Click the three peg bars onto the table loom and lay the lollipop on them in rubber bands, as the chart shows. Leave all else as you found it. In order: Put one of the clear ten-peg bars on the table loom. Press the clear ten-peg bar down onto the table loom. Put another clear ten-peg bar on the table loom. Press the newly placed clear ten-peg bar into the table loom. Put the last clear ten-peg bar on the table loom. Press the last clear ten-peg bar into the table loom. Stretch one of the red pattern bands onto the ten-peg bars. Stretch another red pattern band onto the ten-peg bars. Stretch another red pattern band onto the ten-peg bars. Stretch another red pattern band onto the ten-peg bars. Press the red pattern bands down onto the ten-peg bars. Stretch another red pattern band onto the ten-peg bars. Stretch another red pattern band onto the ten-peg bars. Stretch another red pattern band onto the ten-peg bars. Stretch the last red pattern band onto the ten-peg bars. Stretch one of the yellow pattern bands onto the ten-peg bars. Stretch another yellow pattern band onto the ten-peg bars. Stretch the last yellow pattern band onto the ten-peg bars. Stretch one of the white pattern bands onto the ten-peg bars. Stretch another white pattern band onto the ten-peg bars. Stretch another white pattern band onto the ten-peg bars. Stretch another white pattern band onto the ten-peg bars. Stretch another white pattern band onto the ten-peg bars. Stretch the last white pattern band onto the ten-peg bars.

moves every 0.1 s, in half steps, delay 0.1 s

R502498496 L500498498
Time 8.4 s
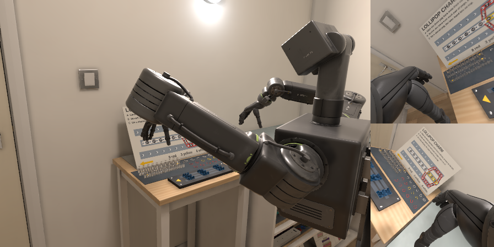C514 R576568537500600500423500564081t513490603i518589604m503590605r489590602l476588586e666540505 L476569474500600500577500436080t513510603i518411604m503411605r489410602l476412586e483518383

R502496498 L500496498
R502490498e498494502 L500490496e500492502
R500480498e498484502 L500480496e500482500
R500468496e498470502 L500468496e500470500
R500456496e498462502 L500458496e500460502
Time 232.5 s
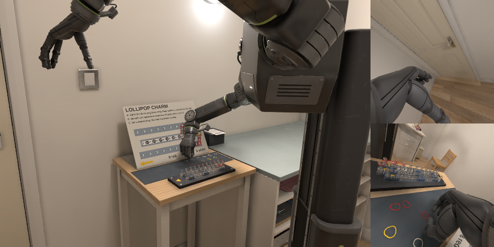C514 R507611537506600497464499407006t515526590i515553592m506537562r492534556l482533550e569531534 L429503412500600500600500492080t513510603i518411604m503411605r489410602l476412586e487451342

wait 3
R502508496t500503500i500496500
R504518494e490506498
R504528492t500503500e486508496
R504530494t500499499e486508496
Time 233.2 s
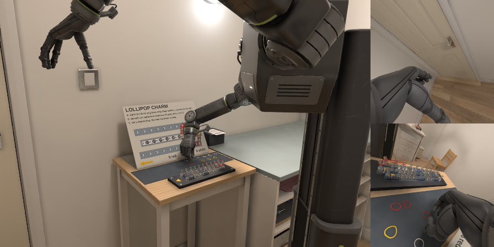C514 R508612537507600497464500407003t515528591i515550592m506537562r492534556l482533550e568532534 L429503412500600500600500492080t513510603i518411604m503411605r489410602l476412586e487451342

R504526496t500502498i500497498m500500498r500500498l500500499e488510494
R502520496t500498500i500499500m499500500r500499500l501500500
R502512498t500502500i500497499m500500499r500500499
Rt500501501i500501501m500500501r500500501l500500501
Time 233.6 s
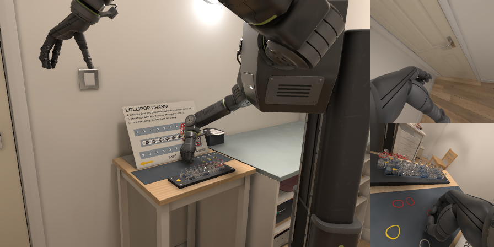C514 R508617536506600497464500407000t515529589i515548591m505537561r492534555l482533549e566533533 L429503412500600500600500492080t513510603i518411604m503411605r489410602l476412586e487451342

hold
hold
Rt500502500i500498500
Rt500504500i500496500
Rt500504500
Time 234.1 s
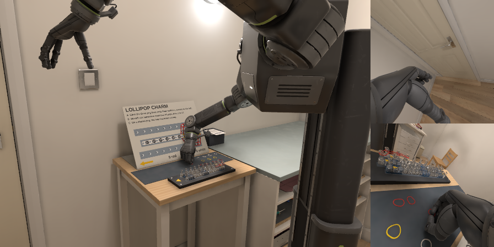C514 R508618536506600497464500407000t515531590i516547591m505537562r492534556l482533550e566534533 L429503412500600500600500492080t513510603i518411604m503411605r489410602l476412586e487451342

Rt500504500i501496500
Rt500504500i501496499
Ri501496499
Rt500504500i500496499
Rt500504500i500495499
Rt500505500i500500499
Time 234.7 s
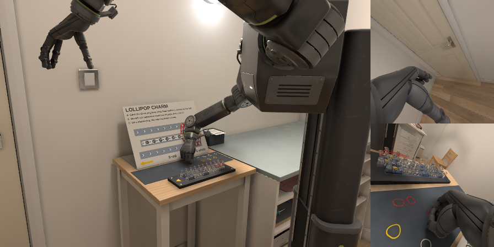C514 R508618536506600497464500407000t515535591i516543592m505537562r492534556l482533550e566534533 L429503412500600500600500492080t513510603i518411604m503411605r489410602l476412586e487451342

Rt501502498i501497498
Rt501505496i501494496m500500498r500500498l501501498
R500498496m500500497
R502492496r500500497
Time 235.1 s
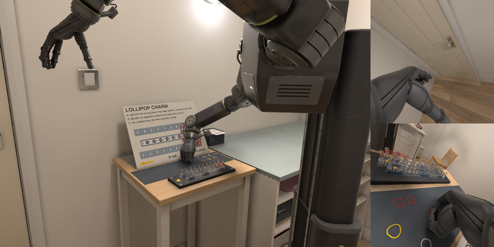C514 R508618536506600497464500407000t514535591i516544592m506537562r492534556l482533550e566534533 L429503412500600500600500492080t513510603i518411604m503411605r489410602l476412586e487451342

R500486496m500500497l500500498
R500482492m500500497r500500498l500500498
R500484490r500500498
R498486486m500500497r500500498l500500498
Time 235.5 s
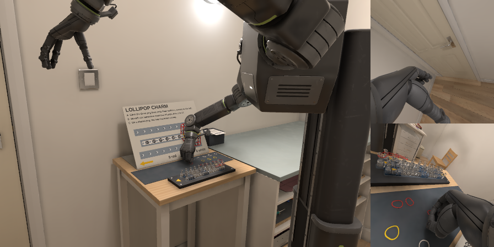C514 R508616536506600497464500407000t514535591i516543592m506537558r492534553l482533547e567533534 L429503412500600500600500492080t513510603i518411604m503411605r489410602l476412586e487451342

R498490484r500500498
R496492484m500500498r500500498l500500498
R498498488m500501498r500501498l500501498
R500502492
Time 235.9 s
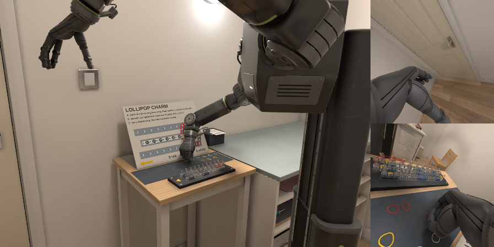C514 R507615534506600497464500407000t514535591i516543592m506537555r492534550l482533545e568532534 L429503412500600500600500492080t513510603i518411604m503411605r489410602l476412586e487451342

R500504494
Rr499501499
hold
hold
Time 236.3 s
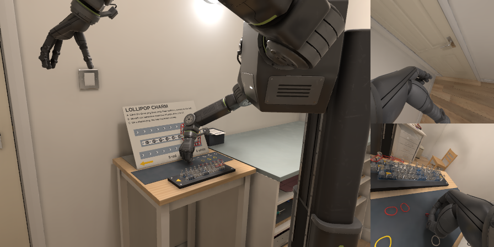C514 R507615533506600497464500407000t514535591i516543592m506538554r492535549l482534544e567533534 L429503412500600500600500492080t513510603i518411604m503411605r489410602l476412586e487451342

hold
Rt501504498i501497498m500500502r500500501l500500501
Rt500500499i500501499m500497504r501498503l501498502
Rt500497500i499504500m500497506r500498506l500499504
Ri499504500m500499507r500499505l500499503
Rt500497500m500500503
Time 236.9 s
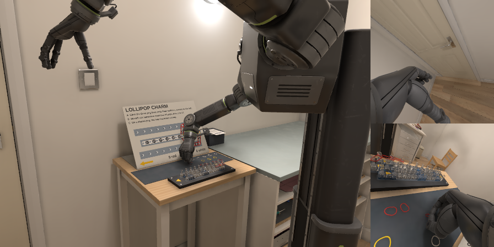C514 R506615533506600497464500407000t514533591i516545592m506535558r492534552l482533547e567533534 L429503412500600500600500492080t513510603i518411604m503411605r489410602l476412586e487451342

Rm500500502r500500502l500500501
Rm499501501l500500501
hold
Rl501500501
Rl501500501
hold
Rl500500501
Rt501505500i501495499
hold
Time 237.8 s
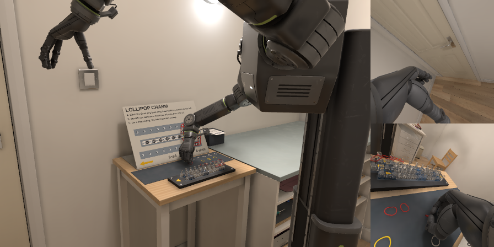C514 R506615533506600497464500407000t514531590i515548592m505536562r492533555l482533549e567533534 L429503412500600500600500492080t513510603i518411604m503411605r489410602l476412586e487451342

Rt500505500i501495499
Rt500504500i501495499
Rt500504500
Rt500505499i500495498
Rt500503498i500498498
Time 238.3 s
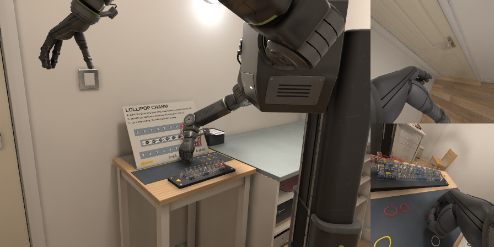C514 R506615533506600497464500407000t515535592i517544593m505536562r492533555l482533550e567533534 L429503412500600500600500492080t513510603i518411604m503411605r489410602l476412586e487451342

Rt501506496i501494496m500500499r500500499l500500499
Rt502508495i502492495m500500497r500500497l501500498
R502494498t501508495
R502490498m501500497l501500498
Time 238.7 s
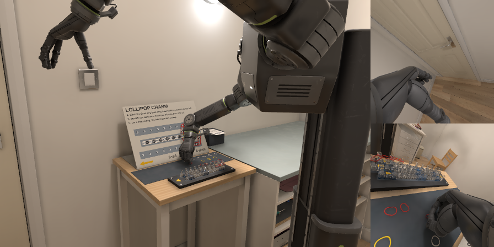C514 R506615533506600497464500407000t515536592i517544592m505536561r492533554l482533549e567533534 L429503412500600500600500492080t513510603i518411604m503411605r489410602l476412586e487451342

R502482498m500500497r500500498l500500498
R502476498r500500498
R502472498m500500497r500500498l500500498
R502472498r500500498
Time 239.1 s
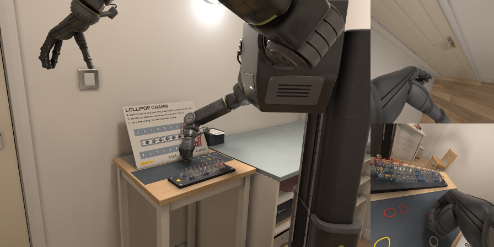C514 R507613533506600497464500407000t514536592i516544592m505537557r492533552l482533546e568531535 L429503412500600500600500492080t513510603i518411604m503411605r489410602l476412586e487451342

R502478498m500500498r500500498l500501498
R502484500m500500498r500500498
Rr500501498l500501498
Rm500501498
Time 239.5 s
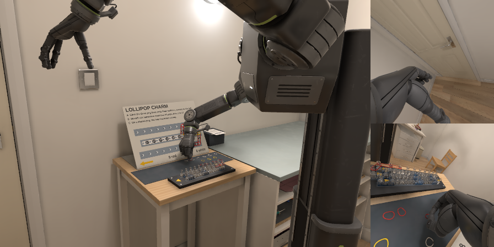C514 R506609533506600497464500407000t514536592i516544592m505537555r492533549l482534544e570529536 L429503412500600500600500492080t513510603i518411604m503411605r489410602l476412586e487451342

Rl500501499
Rr500501499
hold
Rr500501499
Rr500501499
hold
Rr499501500
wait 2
R504494496500506500500
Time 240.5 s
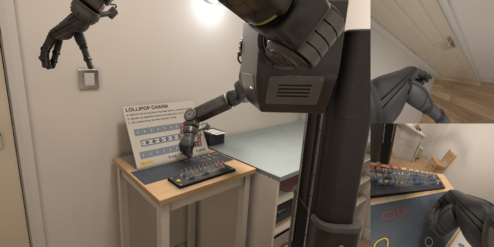C514 R506609533506600497464500407000t514536592i516544592m505538553r491536547l482535543e570528536 L429503412500600500600500492080t513510603i518411604m503411605r489410602l476412586e487451342

R506490494502512500500
R510482490502522500500
R514476486502530500500
R518470482502540502500
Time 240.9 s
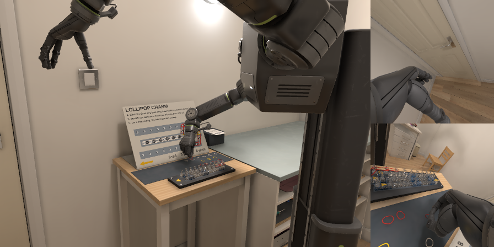C514 R507607532506600497457501410000t514536592i516543592m505538553r491536547l482535543e572527537 L429503412500600500600500492080t513510603i518411604m503411605r489410602l476412586e487451342

R520468480502546502500e556458507
R520472480502548502500e556458503
R520476478502548502500
R522482476502548502500
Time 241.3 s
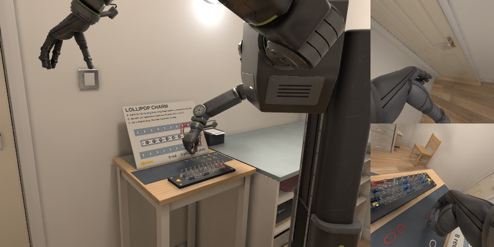C514 R510603529505600498435501424000t514536592i516543592m505538553r491536547l482535543e581520538 L429503412500600500600500492080t513510603i518411604m503411605r489410602l476412586e487451342

R522486476502550502500
R524492474500550502500e558494475
R524494474500550502500e563516459
R524498474502548502500e571538439
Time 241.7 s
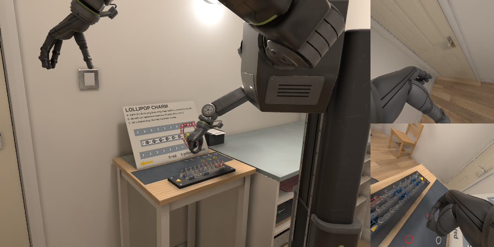C514 R513601526504600497416501445000t514536592i516543592m505538553r491536547l482535543e590516536 L429503412500600500600500492080t513510603i518411604m503411605r489410602l476412586e487451342

R524498474502548500500e573550423
R524500474502550500500e567550419
R524500474502550500500e561548415
R524500474504550502500
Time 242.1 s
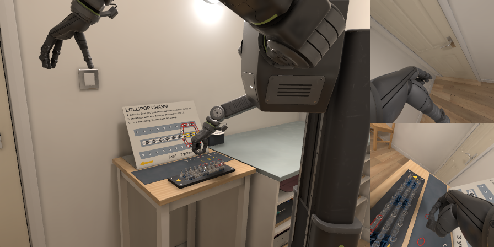C514 R517601522503600497404502471000t514536592i516543592m505538553r491536547l482535543e602523525 L429503412500600500600500492080t513510603i518411604m503411605r489410602l476412586e487451342

R524500474504550502500
R524500476504550502500
R524500476502550500500
R524500474502548500500
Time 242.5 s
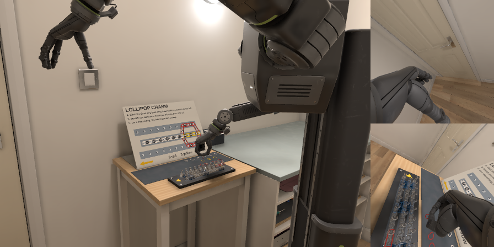C514 R521601518501600498400501500000t514536592i516543592m505538553r491536547l482535543e611531509 L429503412500600500600500492080t513510603i518411604m503411605r489410602l476412586e487451342

R524500474502548500500
R524500476502546500500e512534382
R522500478504544500500e504528390
R518504480502536502500e498522404
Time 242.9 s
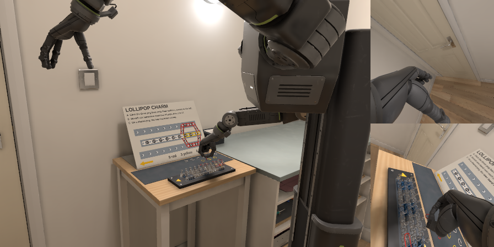C514 R525601514501600499404501527000t514536592i516543592m505538553r491536547l482535543e615538489 L429503412500600500600500492080t513510603i518411604m503411605r489410602l476412586e487451342

R516512482502530500500e495518420
R512520488e491514444
R510526492502510500500e491510466
R510522496
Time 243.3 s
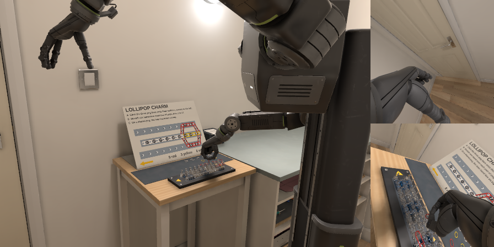C514 R527603511500600500409500542000t514536592i516543592m505538553r491536547l482535543e615541475 L429503412500600500600500492080t513510603i518411604m503411605r489410602l476412586e487451342

R510514496
R512506496
R510504494
R508502492
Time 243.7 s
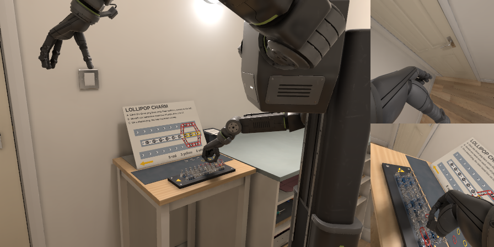C514 R528606511500600500410500543000t514536592i516543593m505538553r491536547l482535543e615541472 L429503412500600500600500492080t513510603i518411604m503411605r489410602l476412586e487451342

R506504490
R506504490
R506506492
R508504502
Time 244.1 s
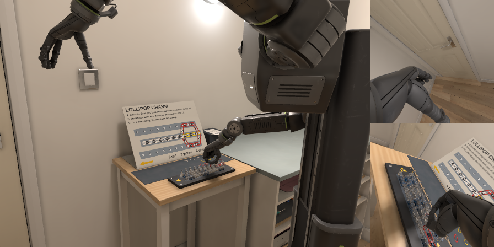C514 R529606509500600500410500543000t514536592i516543593m505538553r491536547l482535543e615541471 L429503412500600500600500492080t513510603i518411604m503411605r489410602l476412586e487451342

R512502510
R512500512
R512500508
R510500500
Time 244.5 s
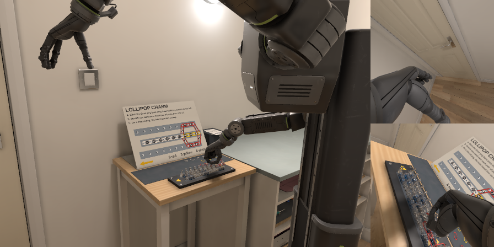C514 R530607510500600500410500543000t514536592i516543593m505538553r491536547l482535543e616540472 L429503412500600500600500492080t513510603i518411604m503411605r489410602l476412586e487451342

R512498492
R514498486
R516498482
R520498484
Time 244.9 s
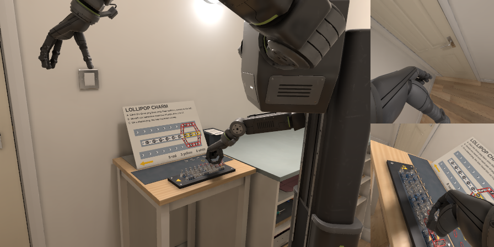C514 R532607509500600500410500543000t514536592i516543593m505538553r491536547l482535543e617538471 L429503412500600500600500492080t513510603i518411604m503411605r489410602l476412586e487451342

R522500486
R524502486
R522502484
R518502486
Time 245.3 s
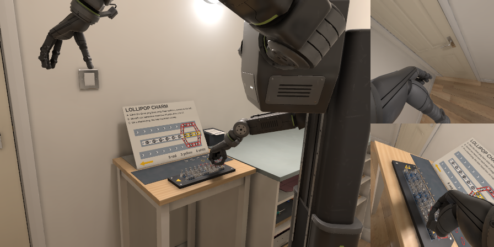C514 R535607507500600500410500543000t514536592i516544593m505538553r491536547l482535543e619536468 L429503412500600500600500492080t513510603i518411604m503411605r489410602l476412586e487451342

R514502490e508488502
R512502498e508490514
R510502504e508490524
R508500510e506492524
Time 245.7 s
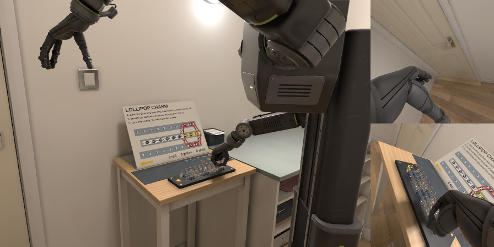C514 R537607505500600501410500543000t514536592i516544593m505538553r491536547l482535543e621534468 L429503412500600500600500492080t513510603i518411604m503411605r489410602l476412586e487451342

R508500512
R510494512
R510490512500504500500
R510488512500514500500
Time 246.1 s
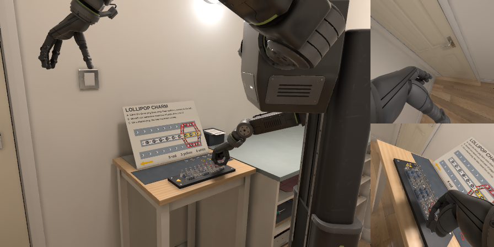C514 R538607507500600500410500543000t514536592i516544593m505538553r491536547l482535543e622532471 L429503412500600500600500492080t513510603i518411604m503411605r489410602l476412586e487451342

R508488512500528500500e491510460
R504496506500536500500e481520444
R500502502500538500500e475524440
R500504498500528500500
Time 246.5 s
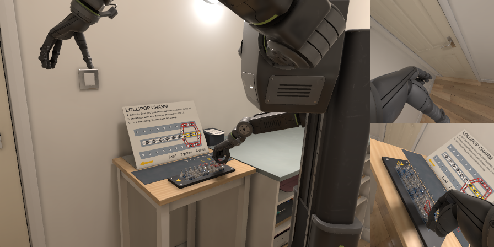C514 R539606509500600500417500556000t514536592i516543593m505538553r491536547l482535543e621533467 L429503412500600500600500492080t513510603i518411604m503411605r489410602l476412586e487451342

hold
R502500500
hold
hold
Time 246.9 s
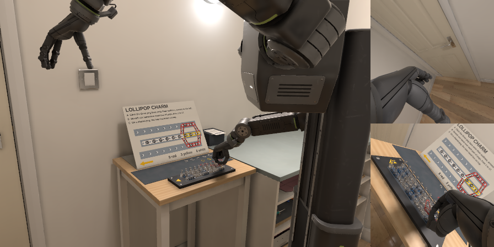C514 R539607509500600500423500563000t514536592i516543593m505538553r491536547l482535543e618536461 L429503412500600500600500492080t513510603i518411604m503411605r489410602l476412586e487451342

hold
R500502496500512500500e492508486
R496504494500522500500e484514474
R496506494500522500500e486514478
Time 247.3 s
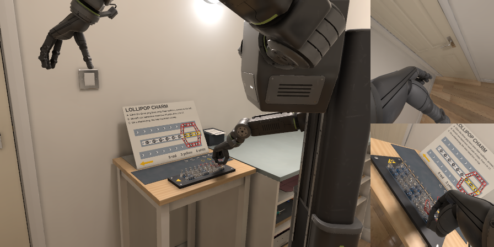C514 R538607509501600500425501566000t514536592i516543593m505538553r491536547l482535543e618536460 L429503412500600500600500492080t513510603i518411604m503411605r489410602l476412586e487451342

R498506496
hold
hold
hold
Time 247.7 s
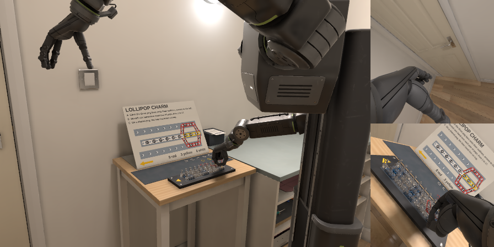C514 R538608508501600500430501571000t514536592i516543592m505538553r491536547l482535543e616538457 L429503412500600500600500492080t513510603i518411604m503411605r489410602l476412586e487451342

hold
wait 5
R500500502t501506496i501494496e504498512
R496500502t501500497i500500497m500499503r500500502l501499503e504500520
R490498502t501493499i499507499m500500505r501497505l501497504e502502524
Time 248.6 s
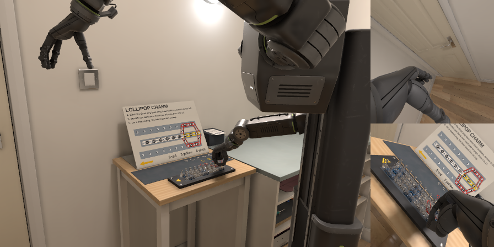C514 R538608508501600500430501571000t514536592i516543592m505538553r491536547l482535543e616538458 L429503412500600500600500492080t513510603i518411604m503411605r489410602l476412586e487451342

R488498502t501491499i499509500m500499506r501499505l500499504e500504524
R488496502i499509501r500499503l500499502e500504522
R488494498i499508501m500500502r500500502l500500501e502502520
R490494494m500500502r500500502l500500501e504500516
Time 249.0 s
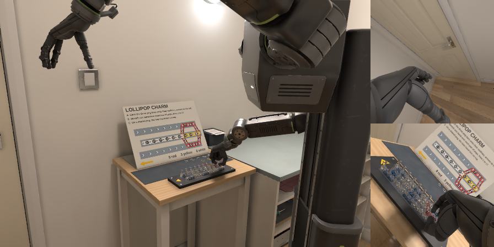C514 R536608509501600500430501571004t515527590i515552592m505536559r492534552l482533547e616539462 L429503412500600500600500492080t513510603i518411604m503411605r489410602l476412586e487451342

R494494490i499500500m500500503l500500501e504498512
R496494490i500498500m500500503r500500502l500500501e504498512
R498494490l500500501e506496512
R498490492l501500501e506494516
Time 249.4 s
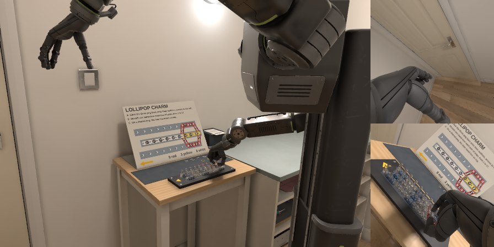C514 R534607507501600500430501571006t515526590i515553592m505536562r492534554l482533548e617538464 L429503412500600500600500492080t513510603i518411604m503411605r489410602l476412586e487451342

R500484496r500500501l501500501e510490518
R500476498e510488516
R502470500l500500501e512488512
R502472500
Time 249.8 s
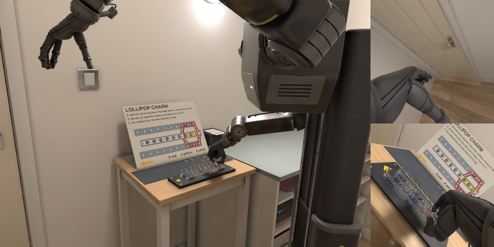C514 R534604506501600500430501571006t515526590i515553592m505536562r492534555l482533549e618537467 L429503412500600500600500492080t513510603i518411604m503411605r489410602l476412586e487451342

R502478500
hold
hold
R502498500
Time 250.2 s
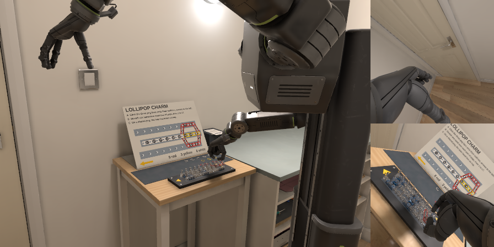C514 R534601506501600500430501571006t515526590i515553592m505536562r492534556l482533550e619536467 L429503412500600500600500492080t513510603i518411604m503411605r489410602l476412586e487451342

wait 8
R502500500
hold
hold
Rt503501501i500502501m500500501
Rt520511502i498516507m499500512r500499504l500500501
Rt535526495i501544505m498525538r498507529l499500514
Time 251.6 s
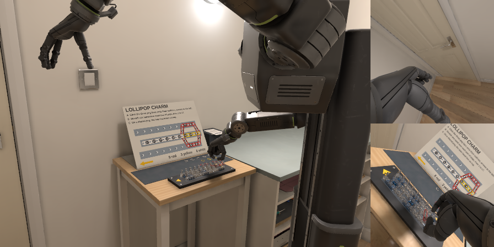C514 R534601507501600500430501571006t516527591i515554592m505536563r492534556l482533550e619536468 L429503412500600500600500492080t513510603i518411604m503411605r489410602l476412586e487451342

Rt537539484i505558493m498569538r494543545l493518534
Rt521546474i507547487m499586514r493580528l486554531
Rt500540474i507524487m500568490r494581499l485566511
Rt493526481i504509493r499552481l487552491
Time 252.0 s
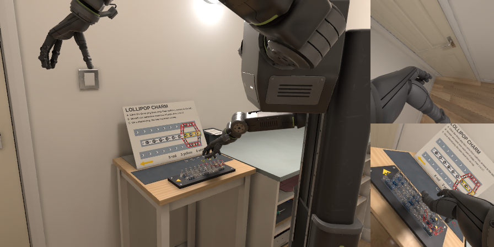C514 R534601507501600500430501571029t558568575i519612589m503607602r485588602l473563588e619536468 L429503412500600500600500492080t513510603i518411604m503411605r489410602l476412586e487451342

Rt493511492i503502498m500508494l495523487
Rt499497504i502495505m500480512r501497503l498505496
Rt494490512i502489510m501433510r503460518l501485509
Rt486485515i502479515m501412478r505420502l510448508
